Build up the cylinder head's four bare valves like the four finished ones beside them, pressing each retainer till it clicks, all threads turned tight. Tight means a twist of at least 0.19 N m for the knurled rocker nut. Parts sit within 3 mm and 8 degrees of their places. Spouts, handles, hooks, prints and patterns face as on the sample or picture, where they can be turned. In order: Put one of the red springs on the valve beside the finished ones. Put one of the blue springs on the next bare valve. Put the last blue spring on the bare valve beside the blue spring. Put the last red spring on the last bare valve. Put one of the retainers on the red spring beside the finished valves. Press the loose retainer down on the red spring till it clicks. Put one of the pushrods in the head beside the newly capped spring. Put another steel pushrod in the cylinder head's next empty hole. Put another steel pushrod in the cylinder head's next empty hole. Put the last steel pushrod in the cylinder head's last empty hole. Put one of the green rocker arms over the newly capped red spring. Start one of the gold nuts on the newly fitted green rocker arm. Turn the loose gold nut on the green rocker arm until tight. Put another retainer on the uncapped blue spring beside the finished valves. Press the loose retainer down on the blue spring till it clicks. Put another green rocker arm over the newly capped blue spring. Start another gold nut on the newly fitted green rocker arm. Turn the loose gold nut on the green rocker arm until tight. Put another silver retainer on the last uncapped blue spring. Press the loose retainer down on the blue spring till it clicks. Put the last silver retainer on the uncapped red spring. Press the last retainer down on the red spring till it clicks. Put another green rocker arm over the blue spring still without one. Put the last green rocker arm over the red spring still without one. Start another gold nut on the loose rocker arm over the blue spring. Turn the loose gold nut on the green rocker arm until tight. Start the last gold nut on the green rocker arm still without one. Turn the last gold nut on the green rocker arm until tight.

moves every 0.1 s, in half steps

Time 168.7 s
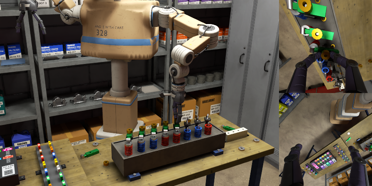C521 R366558606499600500597501476126t500426646i500574647e360485663 L545650548500600500492500600019t500519646i500483646e580559581

L498496503500602500500t500483493i500522490
L498496503500616500500e494484491
L499496502500618500500
L499496502500618500500
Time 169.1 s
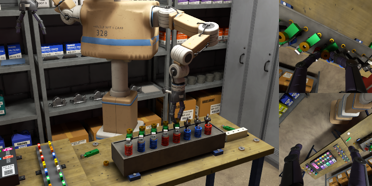C521 R366558606499600500597501476126t500426646i500574647e361485663 L545650548500600500569500572019t500518646i500483646e580557580

L498496503500618500500
L499496502500618500500
L499496502500620500500
L498496503500616500500e493486493
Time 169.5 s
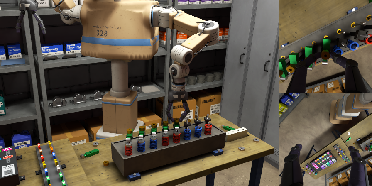C521 R366558606499600500597501476126t500426646i500574647e361485663 L545650548500600500600500495019t500518646i500483646e580555580

L499496504500618500500
L501496503500620500500
L499496502500620500500
L498496503500618500500
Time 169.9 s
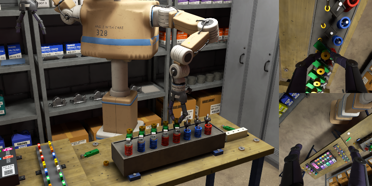C521 R366558606499600500597501476126t500426646i500574647e360485663 L545650548500600500560500420019t500518646i500483646e580553579

L499496504500616500500e491484492
L501496503500618500500
L501496503498618499500
L499496504498616499500
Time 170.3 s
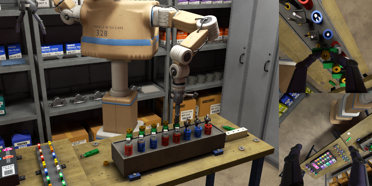C521 R366558606499600500597501476126t500426646i500574647e361485663 L545650548500600500478500402019t500518646i500483646e579550578

L501496503500616500500
L501496503500618500500
L499496502500618500500e488484492
L501496503500616500500e492492494
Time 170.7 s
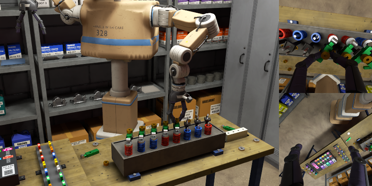C521 R366558606499600500597501476126t500426646i500574647e361485663 L545650548500600500412500453019t500518646i500483646e578548577

L501496503500620500500
L501496503500618500500e497502498
L499496502500618500500
L501496503500620500500
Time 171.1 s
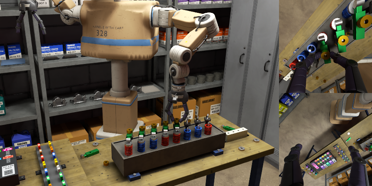C521 R366558606499600500597501476126t500426646i500574647e361485663 L545650548500600500407500537019t500518646i500483646e577547577

L501496503500610500500
L499496502500570500500
L499496502500528500500
hold
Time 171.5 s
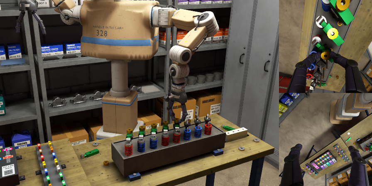C521 R366558606499600500597501476126t500426646i500574647e361485663 L545650548500600500430500572019t500518646i500483646e576545576

hold
Lt500488495i500517493
L501496503500494500500t500496499i500506498
L501496503500482500500t500501500i500499500
L501496503500464500500t500503500i500497500
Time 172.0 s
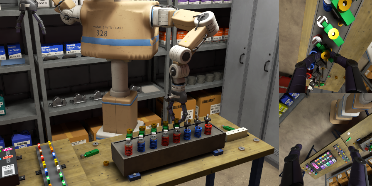C521 R366558606499600500597501476126t500426646i500574647e361485663 L545650548500600500428500569020t500519646i500482647e576546576

L501496503498430499500t500504500i500496500
L501498503498400499500
L499498504499384502500i500497500
L501498503499382502500t500501500
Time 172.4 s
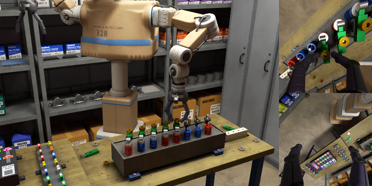C521 R366558606499600500597501476126t500426646i500574647e361485663 L545650548500600500400500508029t500523646i500478647e578548577

L501498503500382500500
L499496502500380500500
L499496502500380500500
L499498504500378500500e497508498
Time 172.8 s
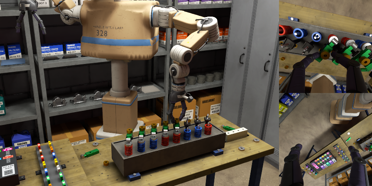C521 R366558606499600500597501476126t500426646i500574647e361485663 L545650548500600500430500429031t500524646i500476647e579552578

L499498504500382500500
L499496502500382500500
L501496503500380500500
L501498503500378500500
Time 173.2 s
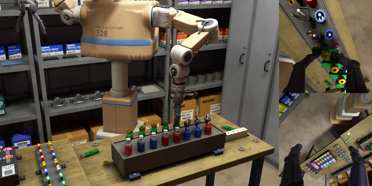C521 R366558606499600500597501476126t500426646i500574647e361485663 L545650548500600500510500401031t500524646i500476647e580554579

L499498502500382500500
L499498502500382500500
L499498504500380500500e497510501
L501496503500378500500
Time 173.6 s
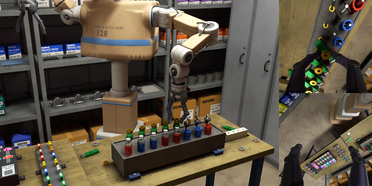C521 R366558606499600500597501476126t500426646i500574647e361485663 L545650548500600500583500444031t500524646i500476647e580556580

L501496503500382500500
L501498503500382500500
L499498502500380500500
L499498502500382500500e495504497
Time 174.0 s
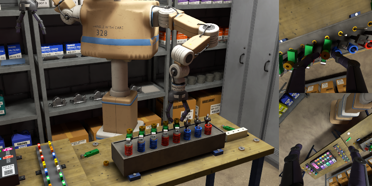C521 R366558606499600500597501476126t500426646i500574647e360485663 L545650548500600500596500528031t500524646i500476647e581559581

L499496502500382500500
L501496503500380500500e498500499
L501498503500382500500
L501498503500380500500e497502498
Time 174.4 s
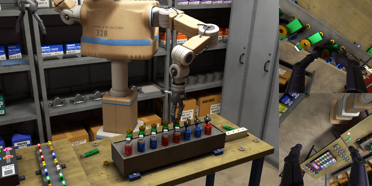C521 R366558606499600500597501476126t500426646i500574647e361485663 L545650548500600500540500592031t500524646i500476647e580559581

L501496503500382500500
L501496503498390499500
L501498503500430500500
L499498502500474500500
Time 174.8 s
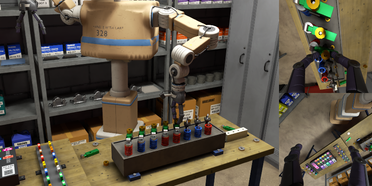C521 R366558606499600500597501476126t500426646i500574647e361485663 L545650548500600500468500595031t500524646i500476647e581561581

hold
hold
L501496503t500495500i500505500
hold
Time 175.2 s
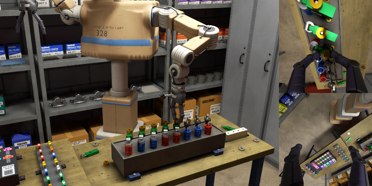C521 R366558606499600500597501476126t500426646i500574647e361485663 L545650548500600500467500594026t500521646i500479647e580561581

L501496503499504502500t500495500i500505500
L501496503499508502500t500499500i500505500
L499498502500524500500t500498499i500502499
L499498502498546499500t500492497i500509496
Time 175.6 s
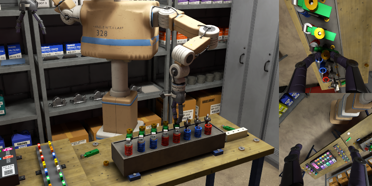C521 R366558606499600500597501476126t500426646i500574647e361485663 L545650548500600500479500598022t500520646i500481647e581561581

L499498502498578499500t500487495i500517493
L501496503500604500500t500483493i500522490
L501496503500614500500i500521491e496488495
L501496503500616500500
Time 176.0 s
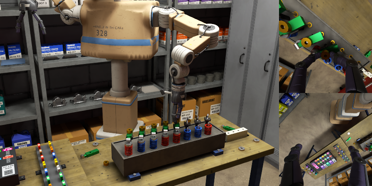C521 R366558606499600500597501476126t500426646i500574647e361485663 L545650548500600500551500586019t500518646i500482646e581559581

L499496502500618500500
L499496502500618500500t500485494
L499496502500616500500e492484490
L499496502498616499500
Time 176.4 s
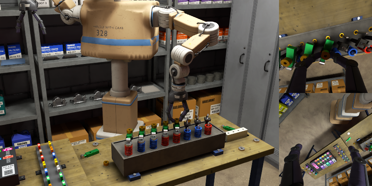C521 R366558606499600500597501476126t500426646i500574647e361485663 L545650548500600500599500517019t500518646i500482646e580557580

L499496502498620499500
L499496502500620500500
L499496502500618500500
L498496503500618500500
